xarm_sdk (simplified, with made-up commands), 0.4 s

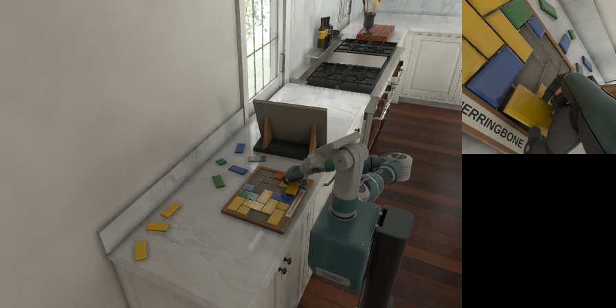R 361 -425 37, 0 -25 -97, 100 1 0, 26, tips 16 19 107, 16 75 107, 6 45 63, -10 42 56, -22 42 51. Base. Camera -98 814 1110, 45 -70 -55, -86 -51 -6
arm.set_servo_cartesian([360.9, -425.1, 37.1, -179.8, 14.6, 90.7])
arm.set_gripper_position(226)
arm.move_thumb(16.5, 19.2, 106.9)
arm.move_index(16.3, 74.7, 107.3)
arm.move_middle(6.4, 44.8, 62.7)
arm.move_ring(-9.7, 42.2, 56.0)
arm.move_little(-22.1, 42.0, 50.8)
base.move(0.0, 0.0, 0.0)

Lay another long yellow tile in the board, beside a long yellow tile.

arm.set_servo_cartesian([362.9, -422.6, 22.7, -179.5, 15.0, 90.8])
arm.set_gripper_position(90)
arm.move_thumb(16.9, 33.1, 102.7)
arm.move_index(18.3, 61.1, 102.3)
arm.move_middle(6.5, 44.8, 62.6)
arm.move_ring(-9.8, 42.4, 55.9)
arm.move_little(-21.7, 41.6, 51.1)
base.move(-0.1, -0.2, 0.0)
